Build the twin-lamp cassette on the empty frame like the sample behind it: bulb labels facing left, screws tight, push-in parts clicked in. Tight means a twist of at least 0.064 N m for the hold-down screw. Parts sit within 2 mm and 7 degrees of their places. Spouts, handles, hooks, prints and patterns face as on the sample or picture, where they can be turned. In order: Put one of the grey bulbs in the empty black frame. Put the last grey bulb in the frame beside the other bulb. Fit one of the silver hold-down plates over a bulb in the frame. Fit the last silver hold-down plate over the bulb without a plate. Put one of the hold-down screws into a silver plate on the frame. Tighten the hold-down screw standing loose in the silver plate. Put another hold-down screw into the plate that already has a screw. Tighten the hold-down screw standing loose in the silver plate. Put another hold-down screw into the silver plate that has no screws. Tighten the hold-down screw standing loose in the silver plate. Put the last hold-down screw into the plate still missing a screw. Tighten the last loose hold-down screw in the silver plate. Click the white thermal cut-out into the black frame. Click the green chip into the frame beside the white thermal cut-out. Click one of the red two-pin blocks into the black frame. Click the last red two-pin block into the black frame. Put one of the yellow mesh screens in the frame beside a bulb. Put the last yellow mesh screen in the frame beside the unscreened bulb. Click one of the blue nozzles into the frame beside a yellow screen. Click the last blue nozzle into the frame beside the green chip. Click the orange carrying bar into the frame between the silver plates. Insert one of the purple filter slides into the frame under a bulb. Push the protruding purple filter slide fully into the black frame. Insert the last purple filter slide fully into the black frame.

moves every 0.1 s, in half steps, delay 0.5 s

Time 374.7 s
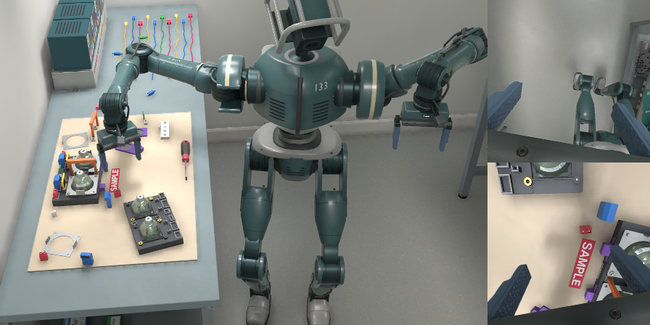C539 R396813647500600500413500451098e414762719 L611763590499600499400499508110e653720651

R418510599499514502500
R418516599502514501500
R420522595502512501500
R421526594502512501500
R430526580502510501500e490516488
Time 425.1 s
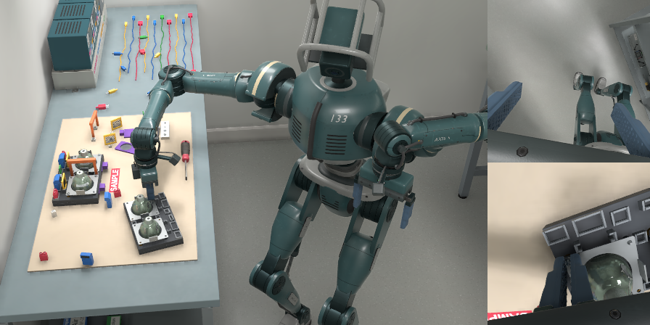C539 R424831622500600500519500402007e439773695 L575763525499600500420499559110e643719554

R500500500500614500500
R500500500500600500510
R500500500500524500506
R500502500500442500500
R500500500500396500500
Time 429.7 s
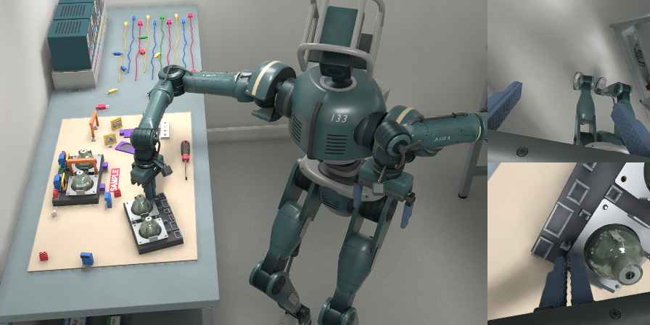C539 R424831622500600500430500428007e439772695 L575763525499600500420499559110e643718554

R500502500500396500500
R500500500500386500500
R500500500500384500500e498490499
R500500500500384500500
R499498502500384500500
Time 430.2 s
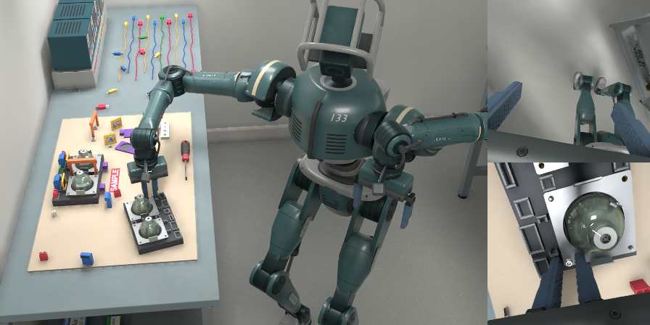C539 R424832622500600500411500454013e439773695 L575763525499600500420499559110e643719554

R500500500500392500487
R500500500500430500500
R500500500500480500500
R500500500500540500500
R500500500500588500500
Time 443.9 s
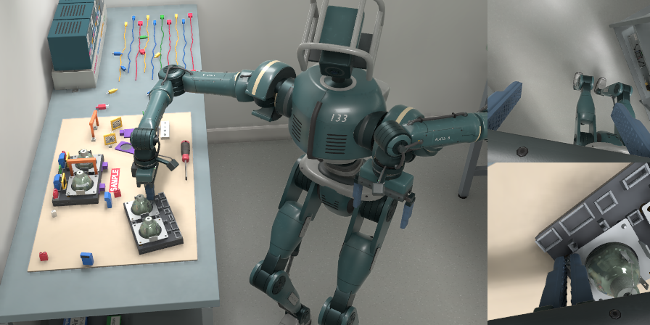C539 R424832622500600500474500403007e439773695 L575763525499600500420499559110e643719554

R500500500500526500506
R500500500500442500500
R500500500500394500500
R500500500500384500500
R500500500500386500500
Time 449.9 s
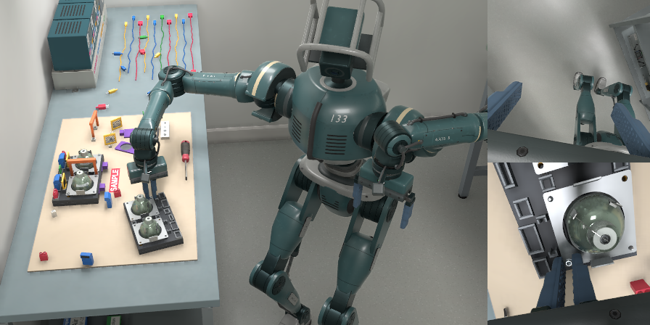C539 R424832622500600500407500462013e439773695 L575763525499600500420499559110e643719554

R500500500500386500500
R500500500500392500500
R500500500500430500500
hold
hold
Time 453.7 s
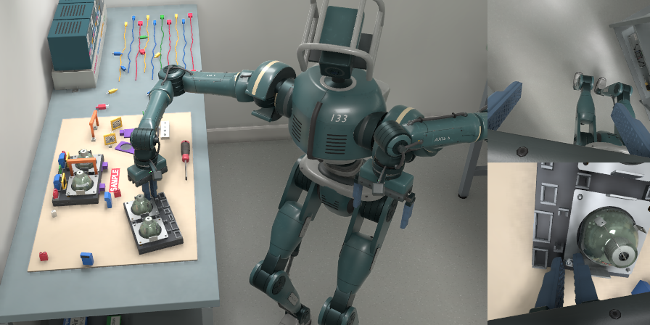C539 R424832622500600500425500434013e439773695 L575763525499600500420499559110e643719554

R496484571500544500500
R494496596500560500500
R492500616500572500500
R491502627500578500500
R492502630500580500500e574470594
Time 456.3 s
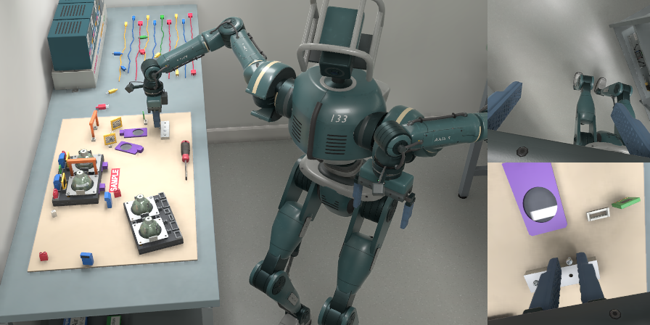C539 R418834724500600500492500600021e486755743 L575763525499600500420499559110e643719554

R500512500
hold
hold
hold
R500500500500500500486
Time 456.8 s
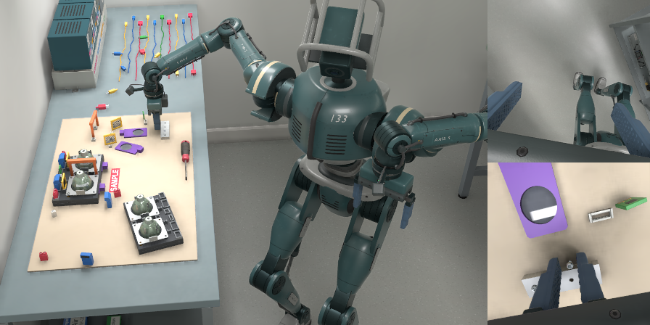C539 R418838724500600500492500600021e485756742 L575763525499600500420499559110e643719554

hold
hold
hold
hold
hold
hold
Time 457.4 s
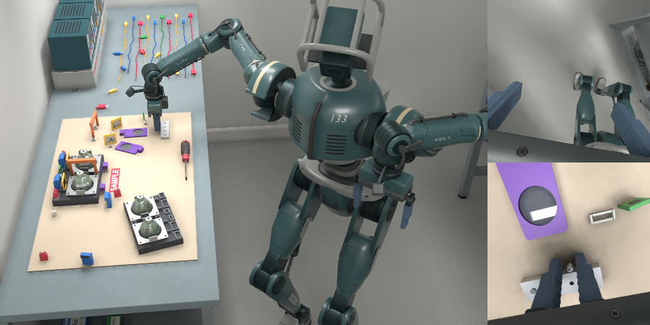C539 R418838724500600500492500600008e485756742 L575763525499600500420499559110e643719554

hold
R501486498
R500466496500498500500
R500438484500496500500e510492503
R498420465500492500500
R497420437500486500500
R496436414500480500500
R495464391500474500500
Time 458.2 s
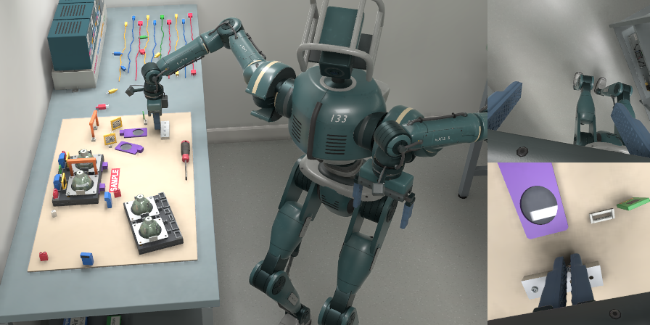C539 R418835723500600500492500600007e486755743 L574763525499600500420499559110e643719554

R496486376498470499500e441514475
R495498368499468497500e428520466
R494500367500468500500e422524459
R495502366500468500500
R495500366500470500500
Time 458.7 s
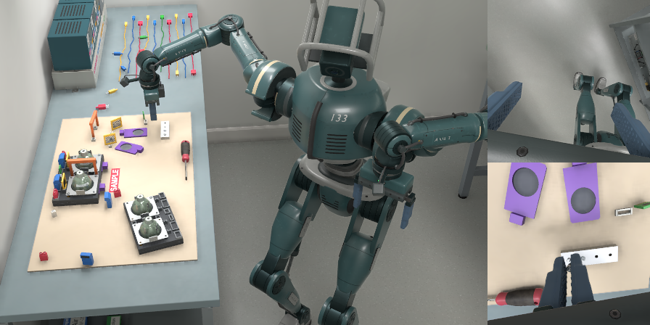C539 R417818706499600501478499597007e483752741 L575763525499600500420499559110e643719554

R495500368498470499500
R495500368498468499500
R495500368499468502500
R495500366499468502500
R495500368500470500500
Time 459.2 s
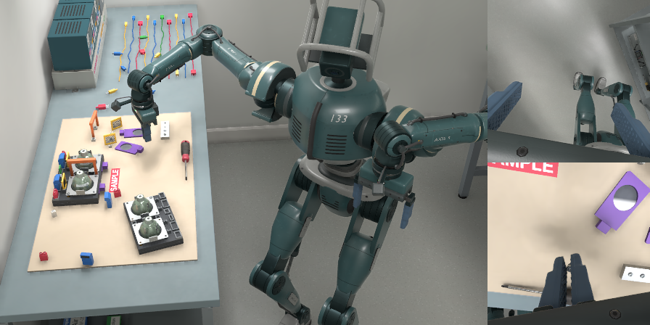C539 R416818668500600501449499586007e463758729 L575763525499600500420499559110e643719554

R495498366500470500500e444532384
R495498368500468500500
R495498368499468502500
R497504378500470500500
R496504389497474501500
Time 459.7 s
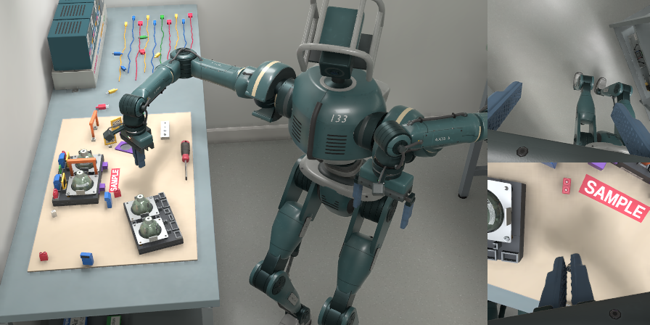C539 R415818638500600500429500570007e443769706 L575763525499600500420499559110e643719554

R498512415497480501500
R498520440499486502500
R497532467500492500500
R500540484
R499540497
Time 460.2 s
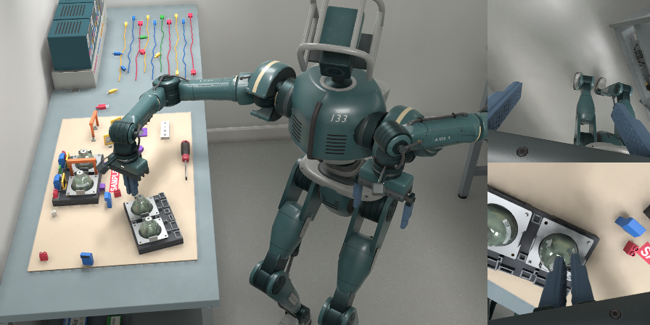C539 R413818605501600501413500549007e435774676 L575763525499600500420499559110e643719554

R500534500
R500524500
R500514500
R500506500
hold
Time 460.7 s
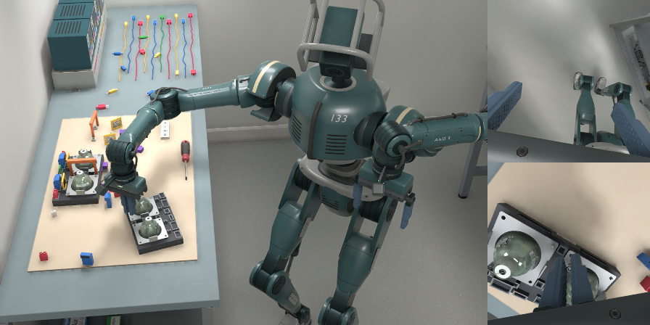C539 R413826597501600500410501543007e436777667 L575763525499600500420499559110e643719554

hold
R499502502
hold
R499502502
R499502502
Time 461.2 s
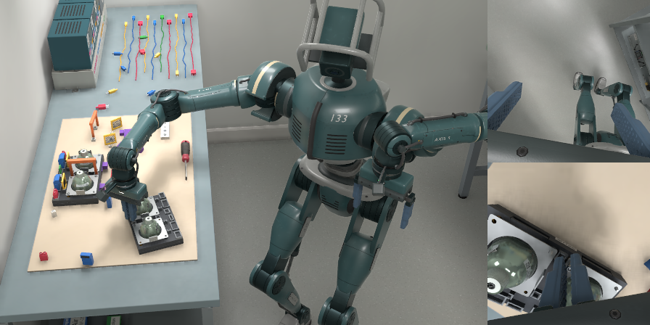C539 R413830597500600500410500543007e436778667 L575763525499600500420499559110e643719554

hold
hold
hold
R500500500
R500504500499500502500
R500508500
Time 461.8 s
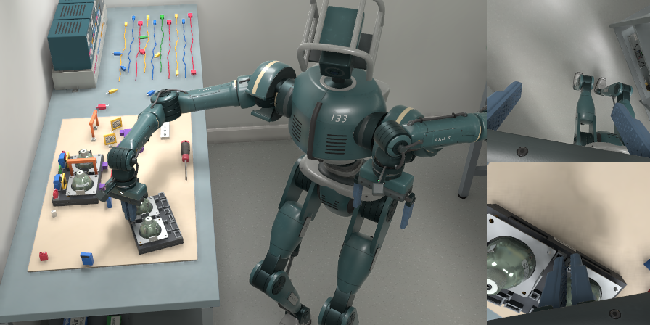C539 R412830597500600500410500543007e436778668 L575763525499600500420499559110e643719554

R500510500
R500508500
hold
hold
R500504500500500500505
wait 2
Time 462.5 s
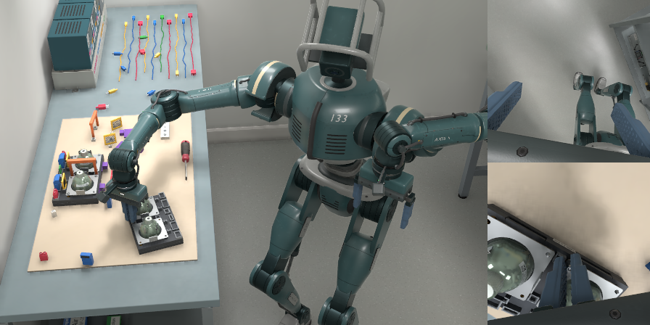C539 R412832597500600500410500543007e436779668 L575763525499600500420499559110e643719554

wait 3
R502498505e500508504 Le496508503
R505498512500492500500
R504498509500454500500
R503498504500414500500
R500500500501390498500
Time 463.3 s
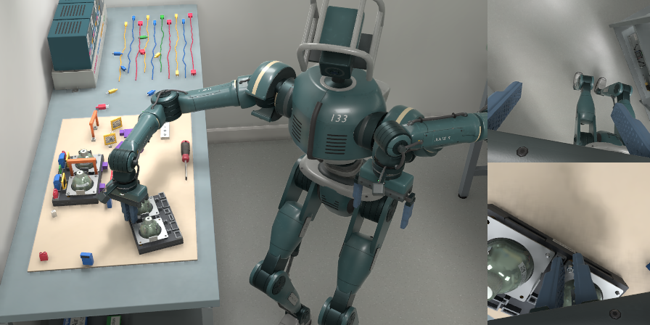C539 R413832597500600500410500543012e436779668 L575763525499600500420499559110e643719554

R498500499500386500500
R498498499500386500500
R500500500500386500500
R500500500500386500500
R500500500500386500500
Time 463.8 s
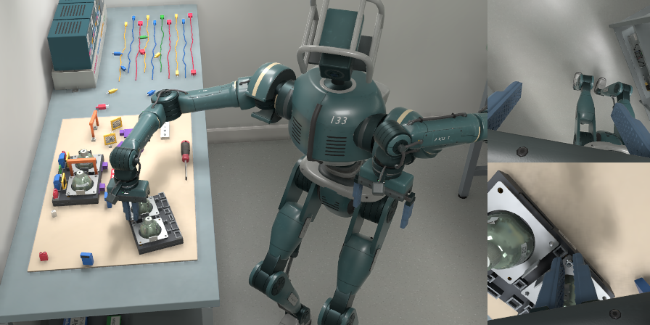C539 R413832599500600500400500494012e436780670 L575763525499600500420499559110e643720554

R500500500500386500500
R500500500500384500500
R500500500500386500500
R500500500500386500500
R500500500500386500500
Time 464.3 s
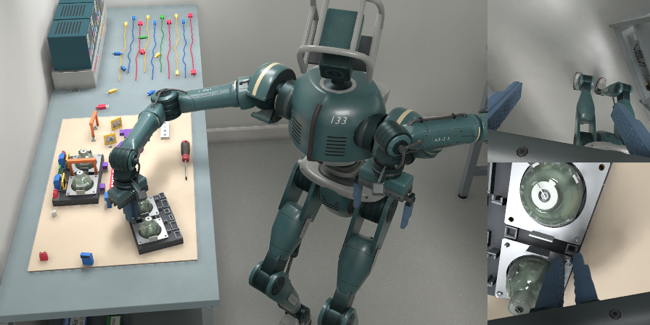C539 R413832599500600500462500408012e436779670 L575763525499600500420499559110e643720554

R500500500500392500500
R500500500500432500500
R500502500500472500500
R500504500
hold
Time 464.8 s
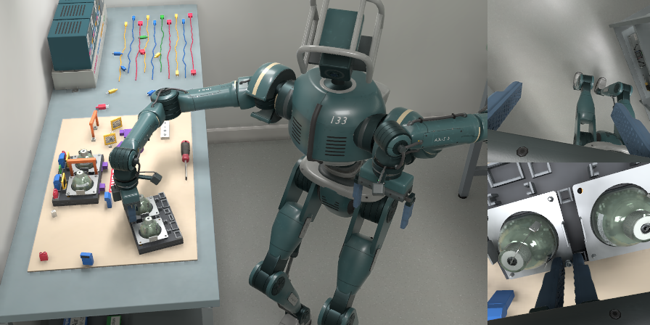C539 R413832599500600500558500419012e436778670 L575763525499600500420499559110e643720554

hold
hold
R500502500
hold
hold
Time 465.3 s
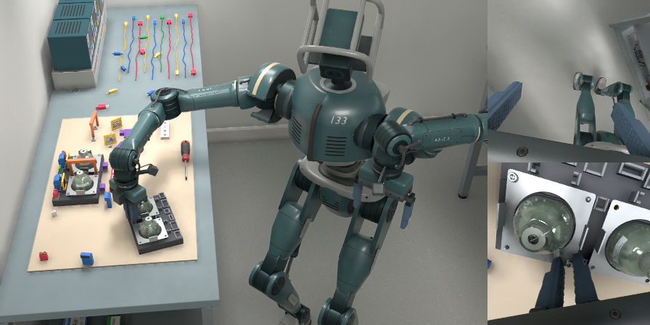C539 R413832599500600500574500433012e436778670 L575763525499600500420499559110e643720554

R500504500
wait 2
R500498500
R500492500500500500488
hold
R500494500500508500500
R500494500500546500500
R500494500500586500500e500496500
R500496500500610500500
R500496500500616500500
R500496500500616500500
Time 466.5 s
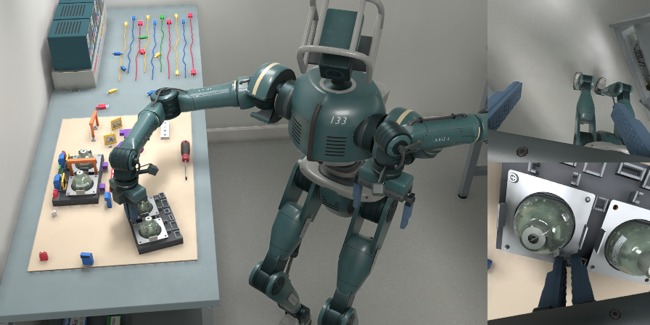C539 R413832599500600500573500431007e436778670 L574763525499600500420499559110e643720554

R500496500500616500500
R500496500502616501500
R500496500502616501500
R502496501500616500500
R502496501500616500500
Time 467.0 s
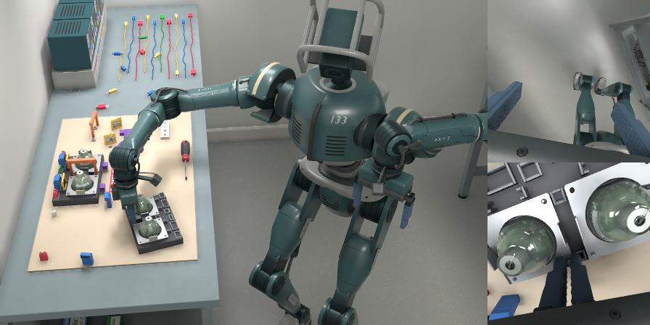C539 R413832599500600500501500400007e436778670 L574763525499600500420499559110e643720554

R502496501500616500500e498496499
R500496500500614500500
R500496500500614500500
R500496500500616500500
R500496500501616498500
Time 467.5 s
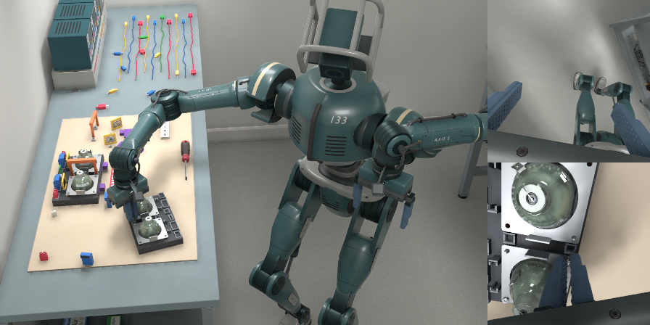C539 R413831599500600499415499447007e436780670 L574763525499600500420499559110e643720554

R500496500501614498500
R502496501500616500500
R502496501500616500500
R502496501500616500500
R500498500501616498500
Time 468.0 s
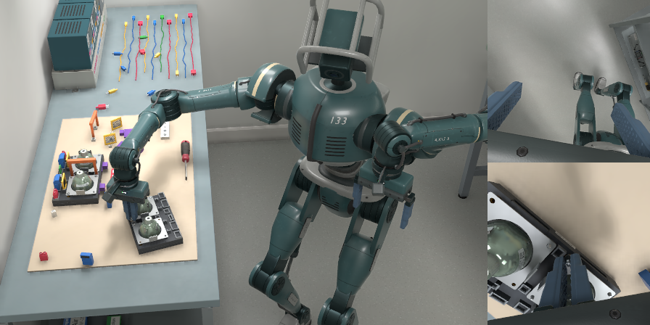C539 R413831599500600500416500554007e436780670 L574763525499600500420499559110e643720554

R500496500503616499500
R500496500502614501500
R502496501502616501500
R502498501500616500500
R500498500500616500500
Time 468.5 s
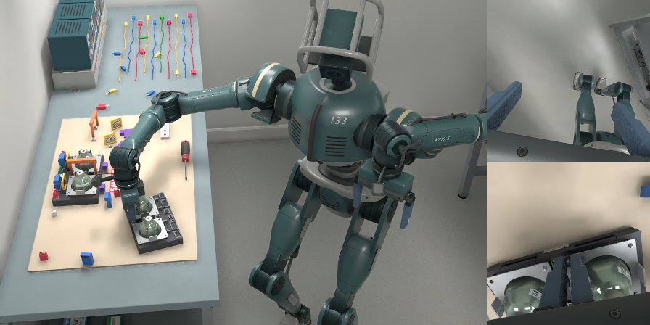C539 R413831599500600499493501600007e436782670 L574763525499600500420499559110e643720554

R500496500501600498510
R500496500500524500505e498492499
R502498501502440501500
R502502501502394501500
R500502500501384498500
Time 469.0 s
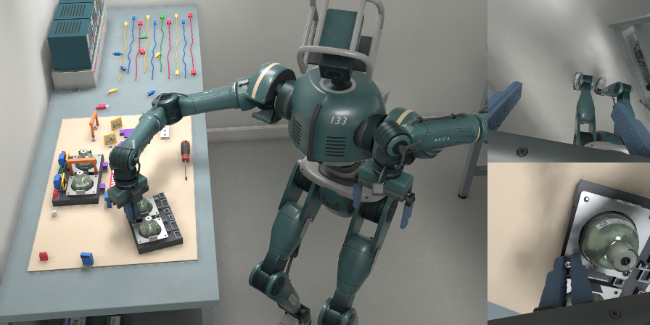C539 R413831599500600499582501558007e436783669 L574763525499600500420499559110e643720554

R500500500500384500500
R500500500500384500500
R500500500500384500500
R500500500500386500500
R500500500500386500500
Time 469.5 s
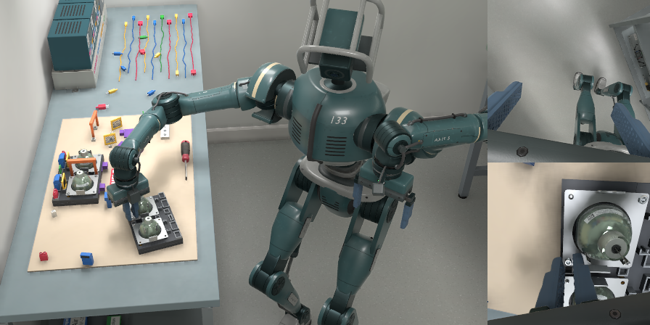C539 R413831599500600500560500580012e436782669 L575763525499600500420499559110e643720554

R499500502500384500500
R499500502500384500500
R500500500500384500500
R500500500500384500500
R500500500500384500500
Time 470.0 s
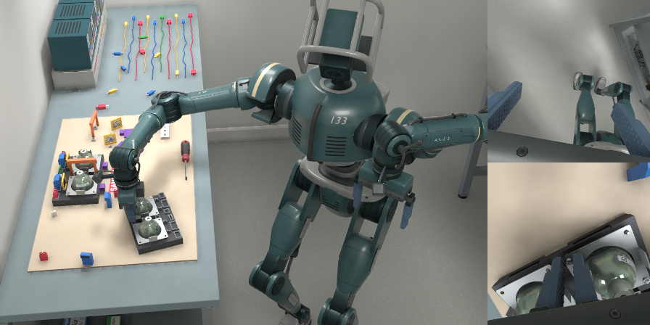C539 R413831598500600500463500593012e436781669 L575763525499600500420499559110e643720554

R500500500500384500500
R500500500501384498500
R500498500501386498500
R500498500500384500500
R500500500500384500500
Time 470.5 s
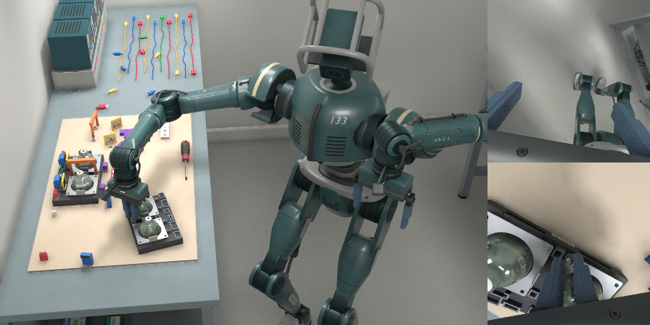C539 R413831599499600500401499516012e436780670 L575763525499600500420499559110e643720554

R500502500500384500500
R500500500500384500500
R500500500500384500500
R500500500500384500500
R500500500501384498500e498488499
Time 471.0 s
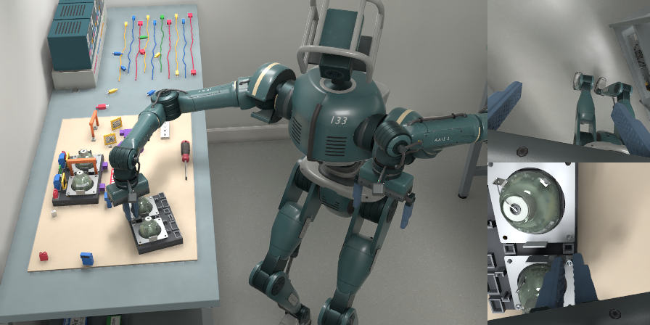C539 R413831599500600500435500424012e436779670 L575763525499600500420499559110e643720554

R500498500500384500500
R498498499500392500500
R500500500500428500500
hold
hold
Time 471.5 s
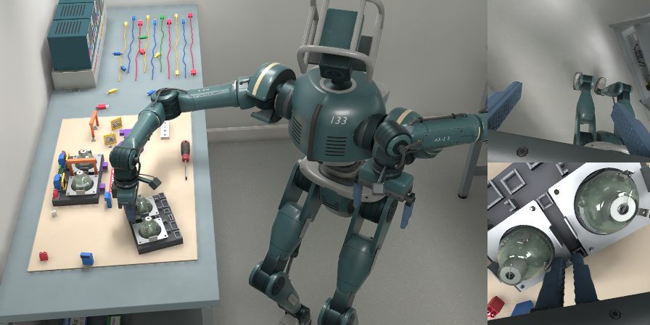C539 R413831599500600500522500403012e435778670 L575763525499600500420499559110e643720554

hold
R500502500
R500504500500500500488
R500504500
R500502500500508500500
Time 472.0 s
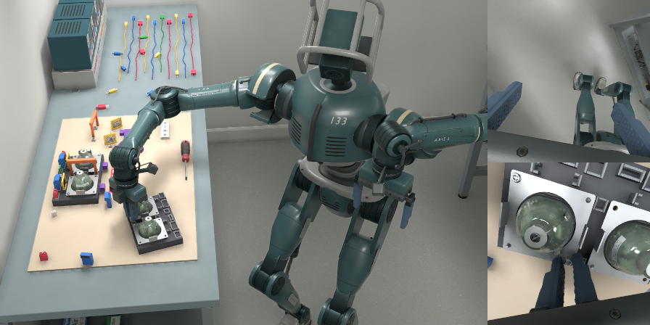C539 R413831599500600500575500434012e435777670 L575763525499600500420499559110e643720554

R500502500500546500500
R500502500500588500500
R500502500500610500500
R500502500500616500500
R500502500500616500500
R500502500500616500500
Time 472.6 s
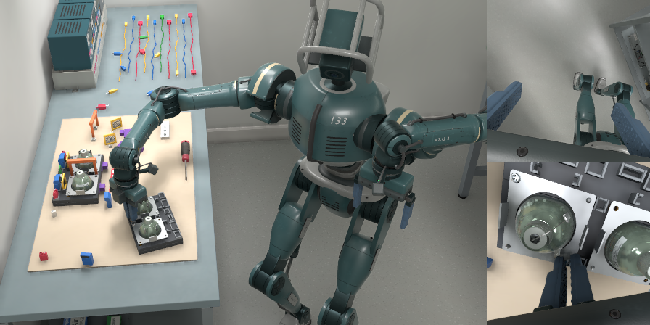C539 R413831599500600500567500425007e435777670 L575763525499600500420499559110e643720554

R500502500500616500500
R500502500500616500500
R500502500500616500500
R500502500500616500500
R500502500500616500500
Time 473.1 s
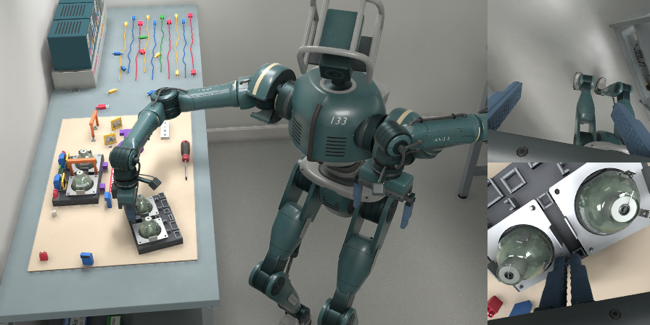C539 R413831599500600500472500404007e436778670 L575763525499600500420499559110e643720554

R500502500500616500500
R500502500500614500500
R502502501500614500500
R502502501500616500500e500500500
R502502501500616500500
